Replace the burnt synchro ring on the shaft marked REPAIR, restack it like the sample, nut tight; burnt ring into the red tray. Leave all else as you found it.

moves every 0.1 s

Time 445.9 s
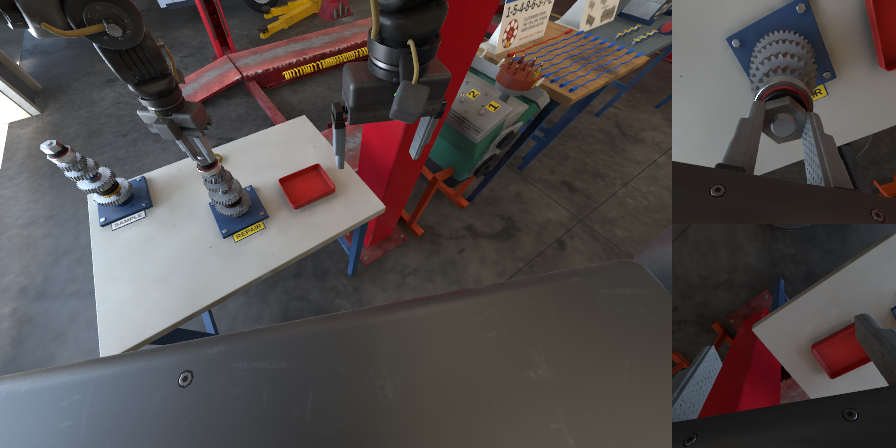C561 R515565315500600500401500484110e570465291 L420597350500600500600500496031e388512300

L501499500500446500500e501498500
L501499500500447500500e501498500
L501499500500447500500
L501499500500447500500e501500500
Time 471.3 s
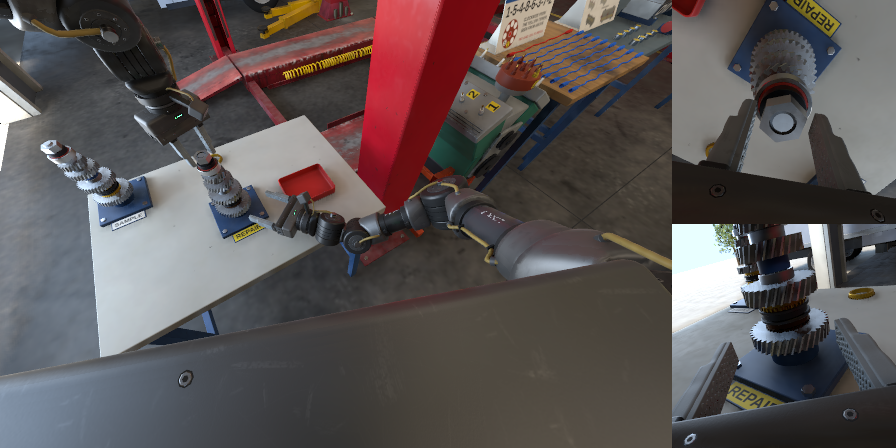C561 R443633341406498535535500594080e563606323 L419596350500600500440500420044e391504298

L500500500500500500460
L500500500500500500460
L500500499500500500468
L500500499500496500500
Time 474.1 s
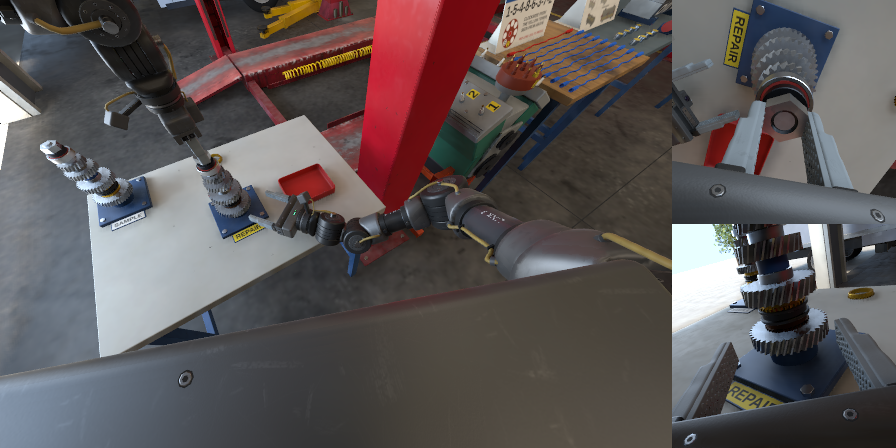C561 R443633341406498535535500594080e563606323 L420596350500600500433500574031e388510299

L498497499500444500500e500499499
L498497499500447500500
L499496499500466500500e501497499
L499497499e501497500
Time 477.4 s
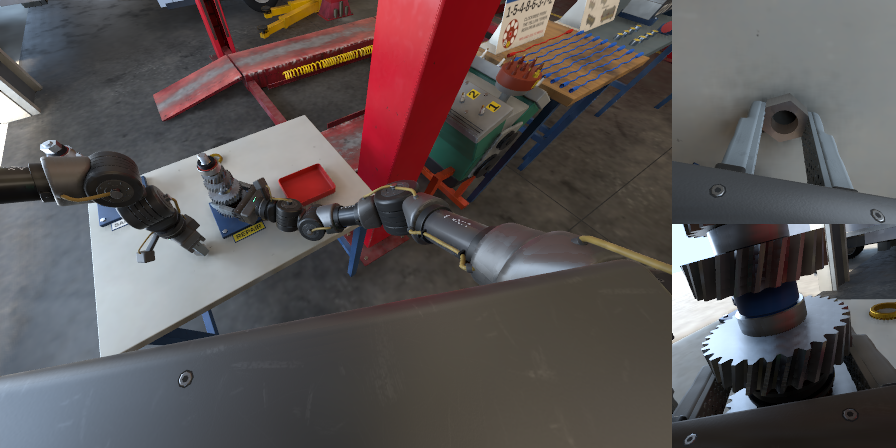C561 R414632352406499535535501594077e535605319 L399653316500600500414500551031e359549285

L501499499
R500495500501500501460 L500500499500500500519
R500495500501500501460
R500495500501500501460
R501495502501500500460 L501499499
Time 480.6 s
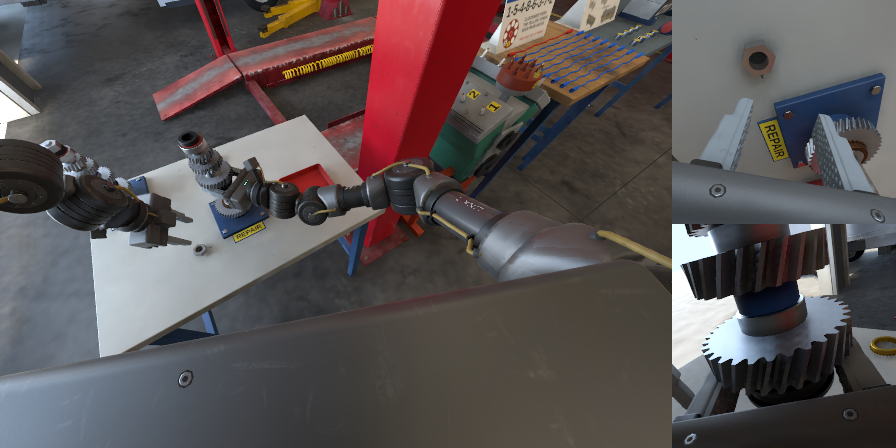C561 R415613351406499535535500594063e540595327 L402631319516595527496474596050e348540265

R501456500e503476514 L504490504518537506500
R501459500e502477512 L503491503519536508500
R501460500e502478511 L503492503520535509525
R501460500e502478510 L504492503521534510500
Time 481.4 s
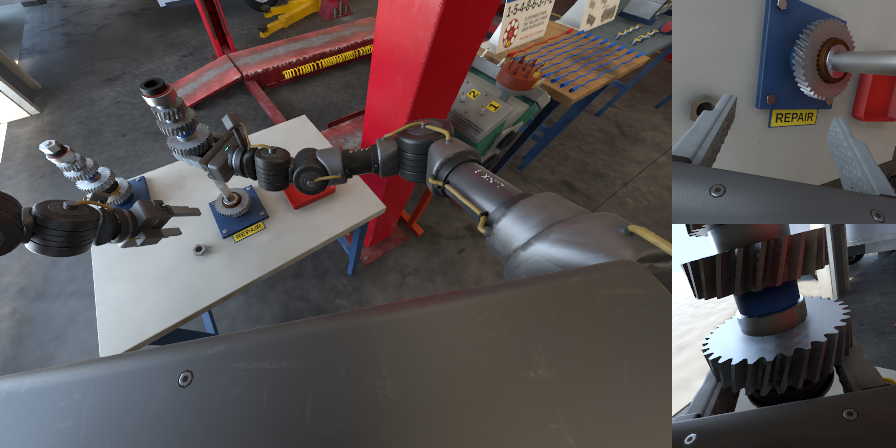C561 R414587352406499535535500594063e543578335 L404625323532578554580447529075e340547244

R506483505500500501500e505491504 L504491502525529517500
R510489511e509494504 L504490502525528518500
R514492516e512494504 L504490503525527519500
R518494522e516495504 L504491503525525519500
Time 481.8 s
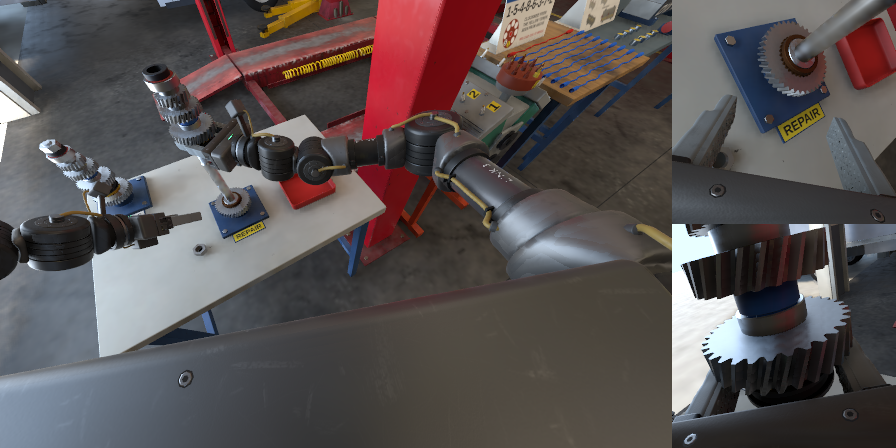C561 R418584357406499535535500594063e546575336 L405621324538566565592468478075e339551236

R520493525e518495504 L503491502524522519500
R521494527e517494504 L502493500520517515500
R521494527e516493504 L503495501514511511500
R521493527e515492504 L506500506507505506500
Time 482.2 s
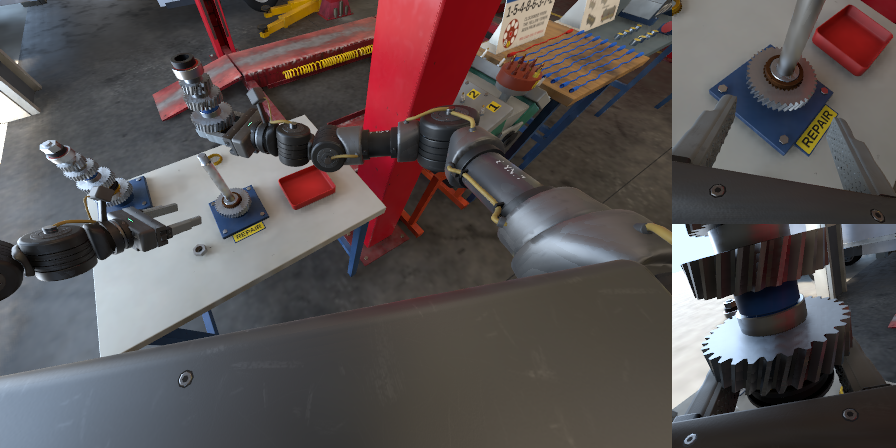C561 R425584368406499535535500594063e553574338 L406619326542555572587497451075e339553233

R522494527e515494503 L510506513
R522493527e515495502 L516513523
R522494528e512495502 L520518531
R521493527e511495502 L523520535
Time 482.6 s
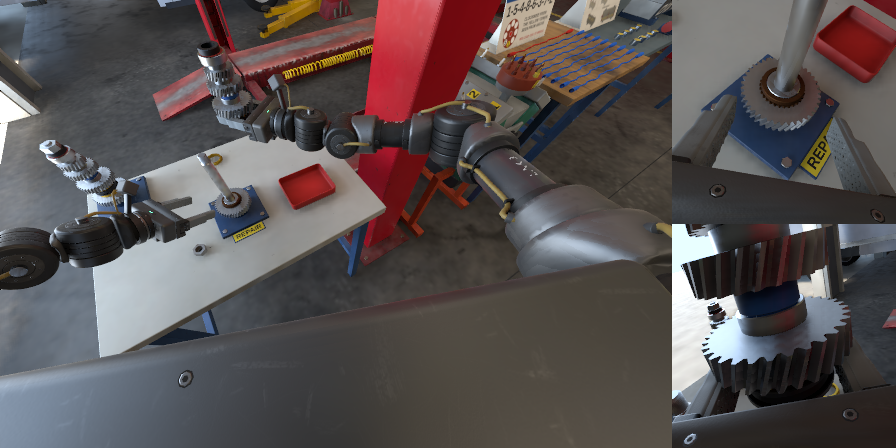C561 R434584380406499535535500594063e559572338 L412624335542555572586500449075e341556247

R521493527e509495502 L522519534
R521492526e507496502 L518516528
R521492526e507496501 L514511520501500500500
R521493525e506496501 L509509511
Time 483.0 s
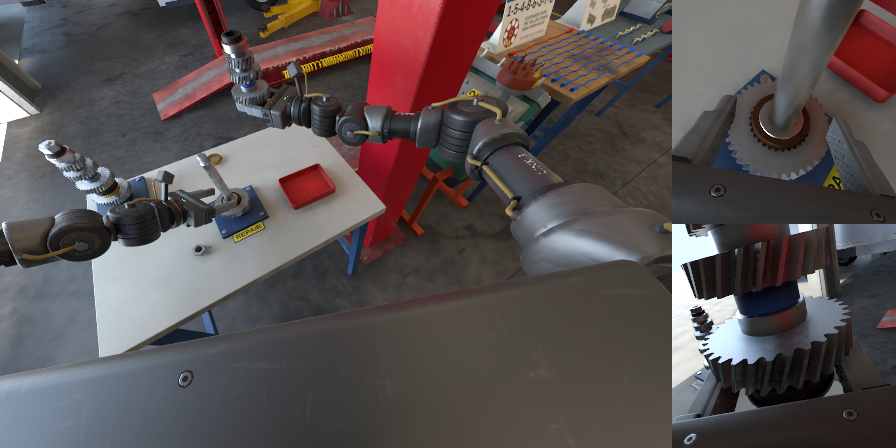C561 R443584391406499535535501594063e563570338 L419632348543555572586500449075e347560263

R520493525e504498501 L506507507
R518493523501501501500e502498501 L505508504
R515493519e502498500 L504507504
R512492514e501499500
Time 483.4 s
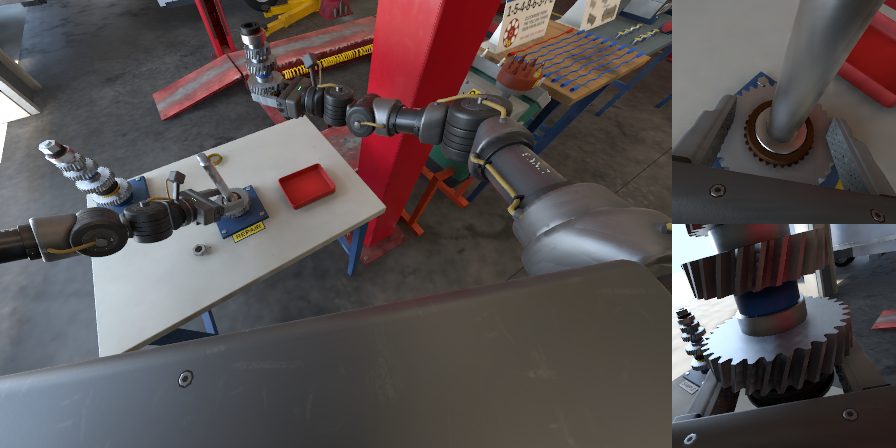C561 R450585402406499535535500594063e564570339 L421636351543555572586500449075e349563267

R509492509e499499501 L501500499
R505492503e499498501
Re499498501
hold
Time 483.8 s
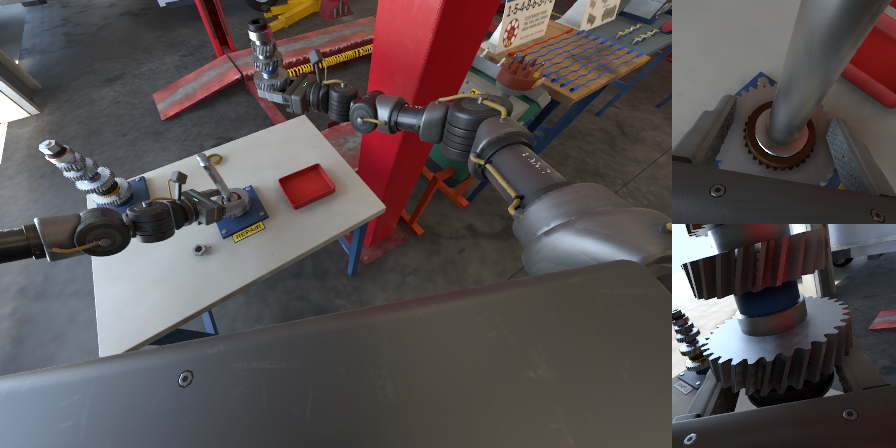C561 R452584405406499535535500594063e564570339 L421636351543554572586500449075e350563268

hold
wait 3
R501491496 L500497497
R501490495
R502489495 L501497497
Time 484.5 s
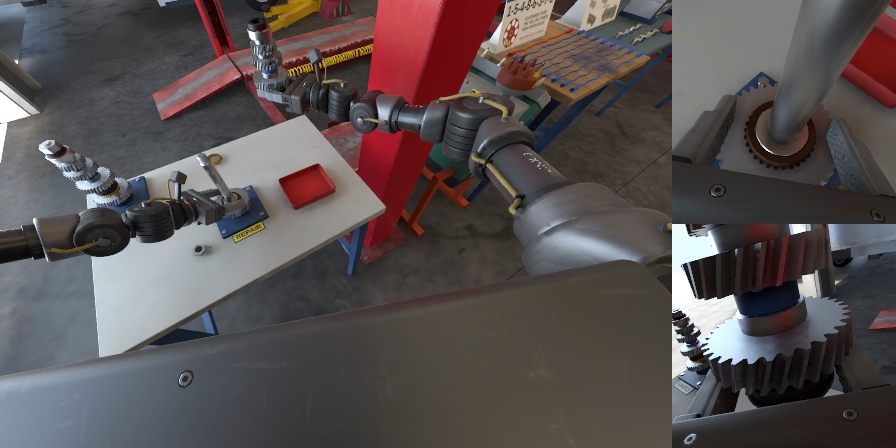C561 R452584404406499535535500594063e565569339 L421636351543554572586500449075e349563267

R502491496 L501497497
hold
hold
hold
hold
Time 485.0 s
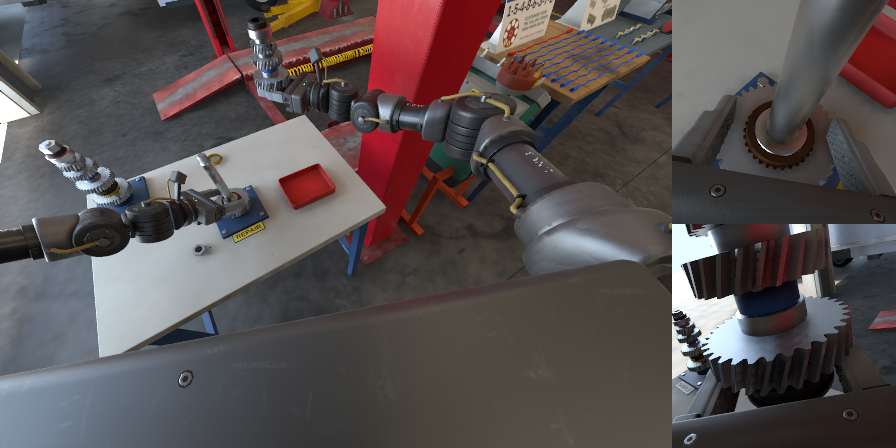C561 R452584404406499535535500594063e565569339 L421636351543554572586500449075e349563267

hold
L501498497500500500460
L501498497500500500460
L500498498500500500460
L500498498500500500460
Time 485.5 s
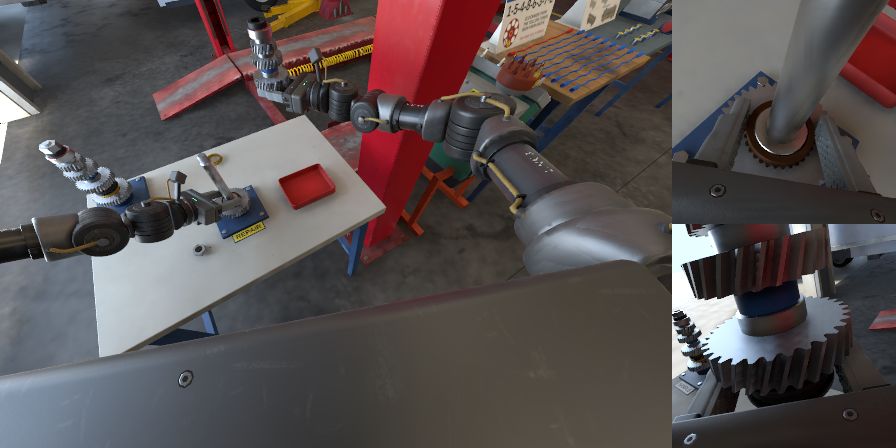C561 R452583404406499535535500594063e565569339 L421636351543555572586500449054e349563267

L501498498501500500460
L501498498501500500490
L501497497500500500490
L501491497500500500490
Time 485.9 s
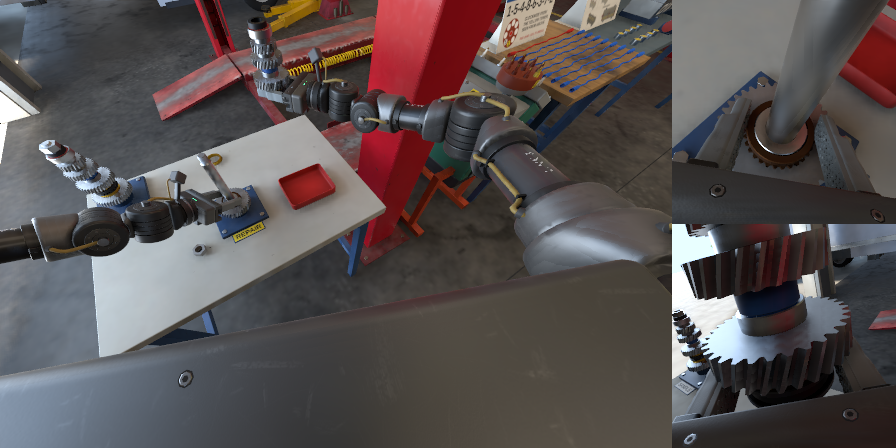C561 R452584404406499535535500594063e565569339 L421636351543555572586499449053e349563267

L501482498
L500472498
L501462498
L501453497e494470493
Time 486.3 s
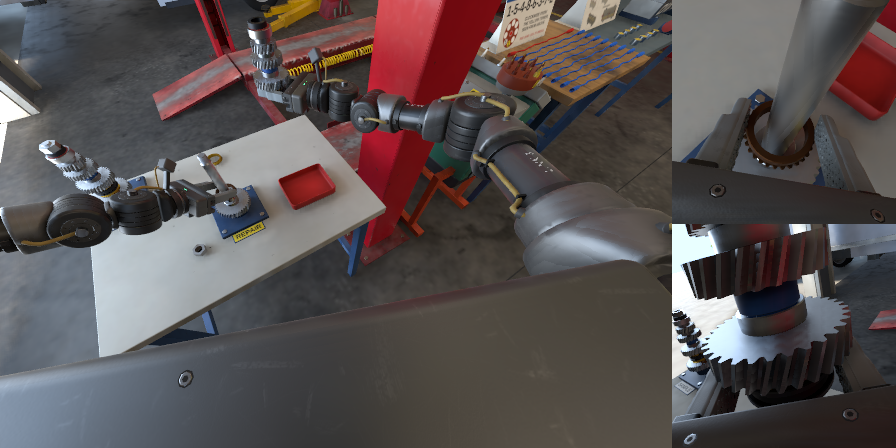C561 R452584404406499535535500594063e565569339 L421624351543554572586500449053e348558265

L501445498
L501441498
L501441497
L501443497
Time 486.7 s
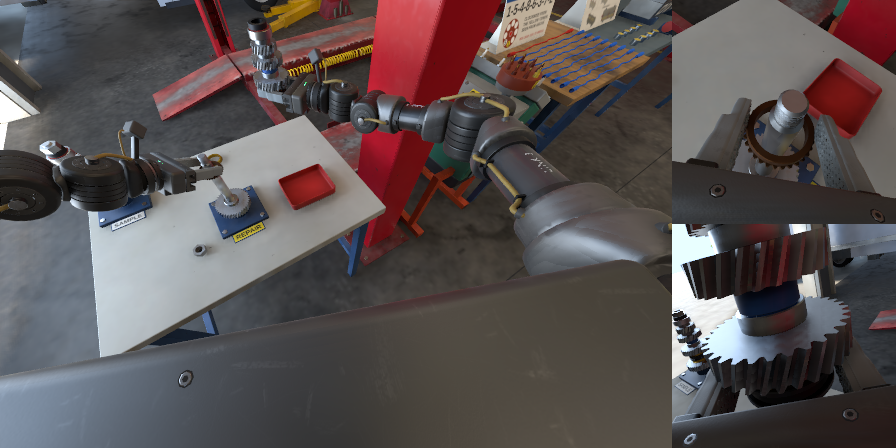C561 R452584404406499535535500594063e565569339 L421601351543554572586500449053e345545261

L502448498
L508461501e506473505
L516475505499498501500e511475517
L530489511497496501500
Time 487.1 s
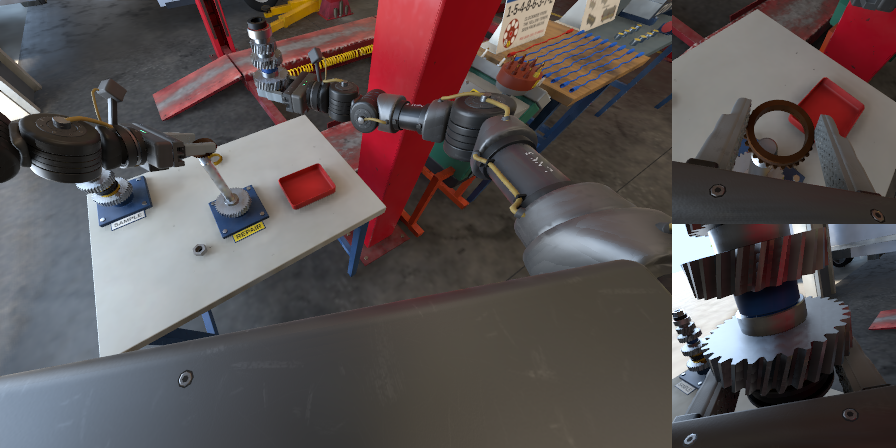C561 R452583404406499535535500594063e565569339 L426587353541556572587499451053e348533263

L541499515496494502500
L545511517496493502500
L543522516496492502500
L539533514495491502500
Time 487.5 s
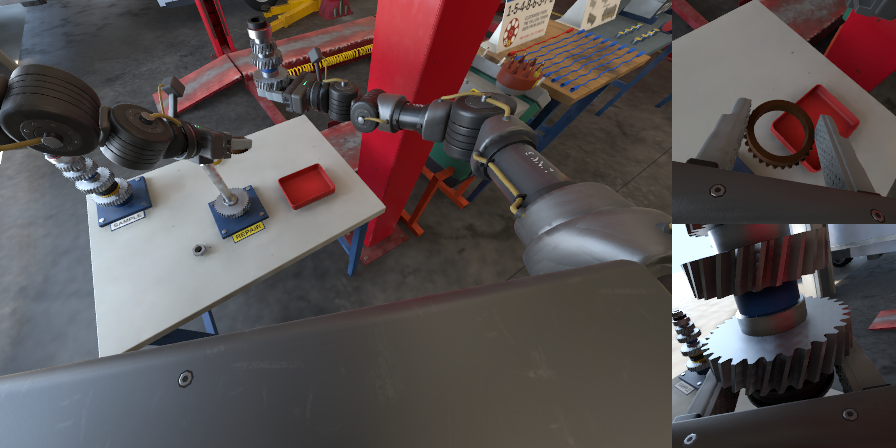C561 R452583404406499535535500594063e565569339 L443594361532562572592499460053e362528285

L536538512496491502500e549506550
L535540511496491502500e551511546
L534540511496491502500e552516541
L534541511497491502500e554521537
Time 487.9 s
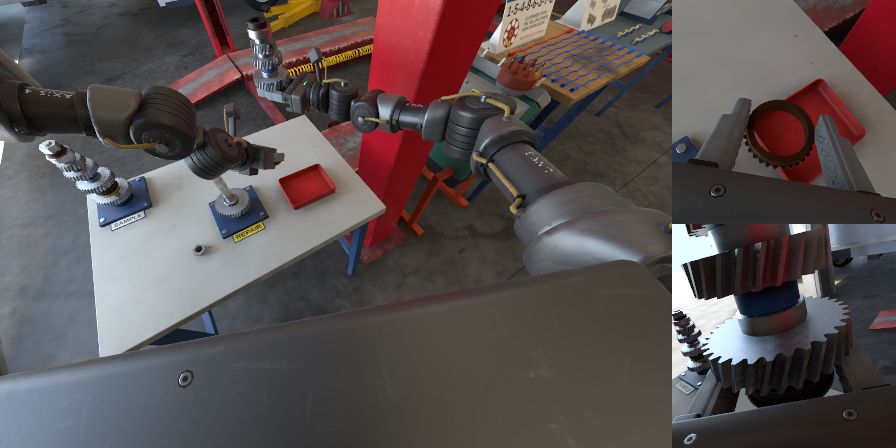C561 R452583404406499535535500594063e565569339 L457612367521567571596499473053e384533304

L533541511497492502500e553523531
L530540510498493501500e547527524
L526539509499495501500e539530517
L519533505
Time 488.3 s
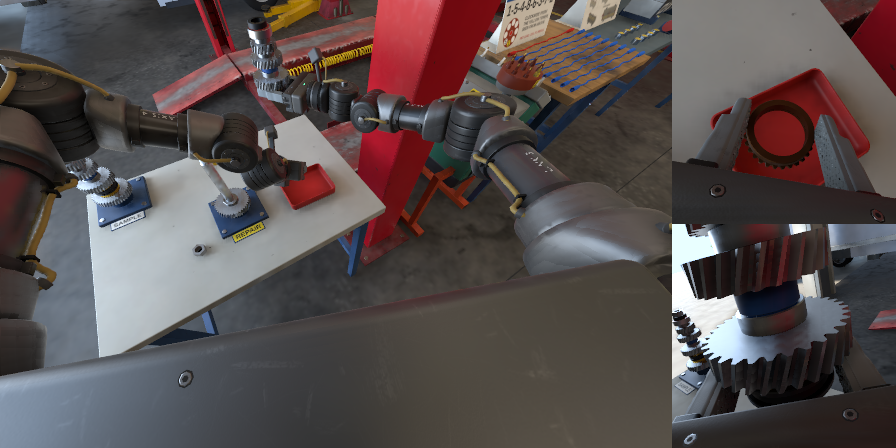C561 R452584404406499535535500594063e565569339 L469629372514569571598500481053e404544315

L513523502
L506510499500500500500
L502501498
hold
hold
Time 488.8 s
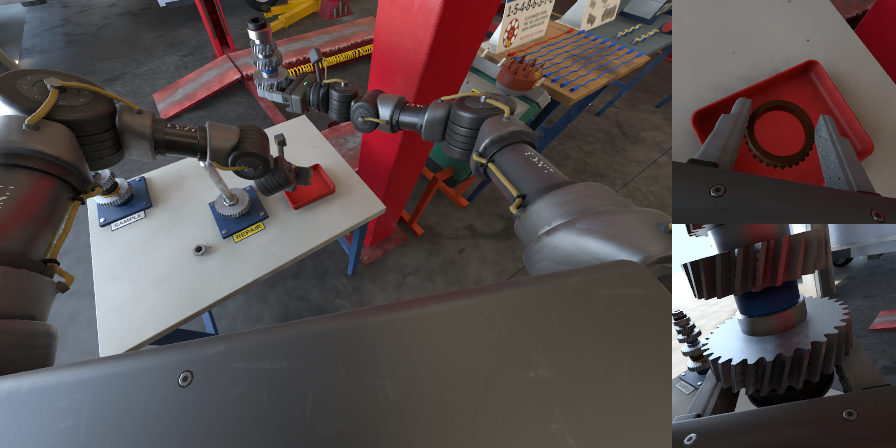C561 R452584404406499535535500594063e565569339 L472634373513570570598500481053e408550316

L500498498
L499502498
L499508497
L498516497
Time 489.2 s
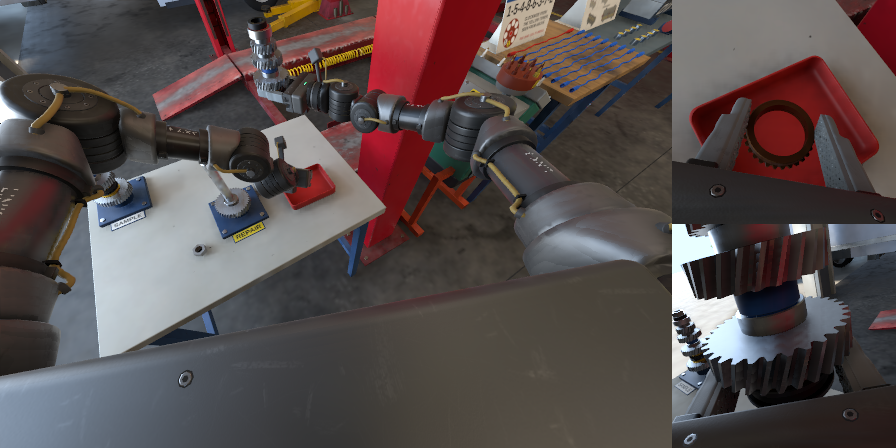C561 R452584404406499535535500594063e565569339 L471637372513570570598500481053e408551316

L498523497
L498523496
L499518496
L499513497
